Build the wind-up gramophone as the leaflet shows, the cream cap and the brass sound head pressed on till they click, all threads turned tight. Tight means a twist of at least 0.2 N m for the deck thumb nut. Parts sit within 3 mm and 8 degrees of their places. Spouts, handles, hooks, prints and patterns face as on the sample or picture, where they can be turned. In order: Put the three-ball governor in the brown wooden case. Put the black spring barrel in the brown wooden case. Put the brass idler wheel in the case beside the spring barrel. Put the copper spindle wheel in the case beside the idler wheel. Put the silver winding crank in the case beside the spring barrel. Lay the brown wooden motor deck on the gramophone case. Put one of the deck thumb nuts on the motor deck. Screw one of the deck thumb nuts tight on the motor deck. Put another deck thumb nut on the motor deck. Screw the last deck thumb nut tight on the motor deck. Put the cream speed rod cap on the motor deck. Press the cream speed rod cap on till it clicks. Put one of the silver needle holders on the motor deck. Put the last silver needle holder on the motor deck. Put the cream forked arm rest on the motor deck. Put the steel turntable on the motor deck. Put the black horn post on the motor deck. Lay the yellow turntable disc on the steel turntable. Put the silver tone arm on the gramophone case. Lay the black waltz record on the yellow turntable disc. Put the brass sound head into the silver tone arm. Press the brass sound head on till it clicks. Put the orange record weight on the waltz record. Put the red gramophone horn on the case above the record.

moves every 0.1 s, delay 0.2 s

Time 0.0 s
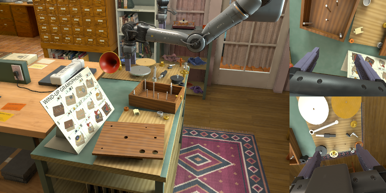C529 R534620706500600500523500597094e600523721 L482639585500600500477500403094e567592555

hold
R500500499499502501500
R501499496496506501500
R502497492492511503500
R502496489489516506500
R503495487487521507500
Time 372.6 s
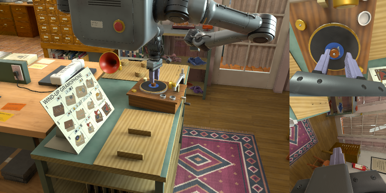C529 R581615604536547581512412546000e614562493 L516663590500600500438500422040e459555616

B494530451
B496523462
B497516475
B498508487
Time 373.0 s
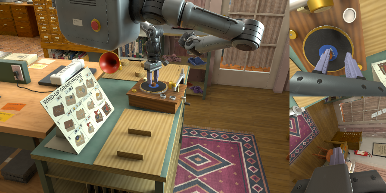C529 R580615587550547573520412543000e593562472 L513663585500600500424500434040e463555621

B498504493
B494505488
B491511475
B489520461
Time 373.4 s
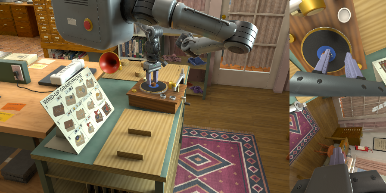C529 R579615582554547570522412542000e586562467 L513662583500600501421500439040e464555622

B487527450
B484532441
B480536433
B477538428
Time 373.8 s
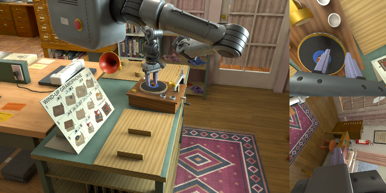C529 R577615569561547564526412539000e571562453 L511662577500600501415500447040e466555621

B473539426
B471538425
B469535427
B469531431
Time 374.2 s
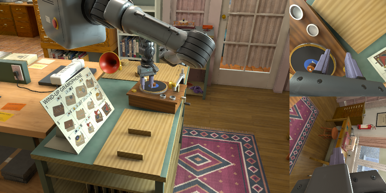C529 R566615544573547550534412532000e535562432 L504662566500600501406500467040e469555618

B471527438
B475523446
B479519456
B484513468
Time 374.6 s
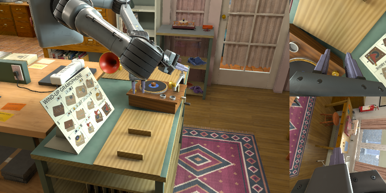C529 R548615517582547533540412525000e495562415 L491663552500600500401500488040e470555611

B491508480
hold
hold
hold
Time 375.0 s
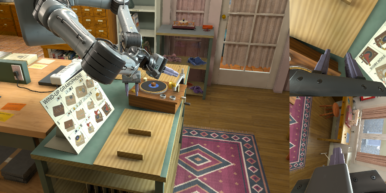C529 R537615506585547524543412520000e473562409 L484663546500600500400500498040e469555607

hold
hold
hold
L498498507500496500508
